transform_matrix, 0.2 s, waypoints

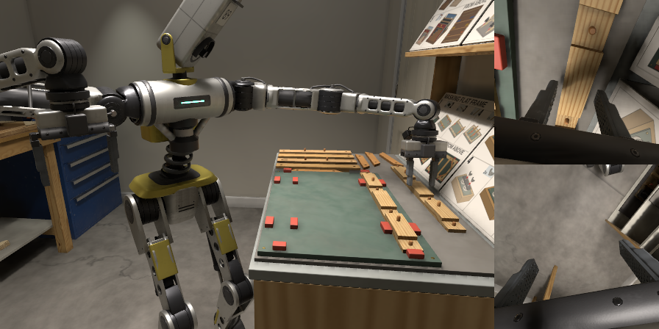R 309 -348 1046, 0 0 -100, 0 100 0, 110. L 548 502 895, 10 -10 -99, 71 70 0, 50. Base. Camera 978 -452 1234, -77 57 -29, 60 80 -2
right matrix: -1.000 0.001 0.000 0.309 0.001 1.000 -0.002 -0.348 0.000 -0.002 -1.000 1.046; gripper: 0.110
left matrix: -0.697 0.710 0.100 0.548 0.703 0.704 -0.099 0.502 -0.141 0.001 -0.990 0.895; gripper: 0.050
base: 0.000 0.000 0.000

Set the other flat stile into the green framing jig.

right matrix: -1.000 0.001 -0.001 0.309 0.001 1.000 -0.002 -0.348 0.001 -0.002 -1.000 1.046
left matrix: -0.698 0.710 0.100 0.548 0.703 0.705 -0.099 0.502 -0.140 0.002 -0.990 0.880
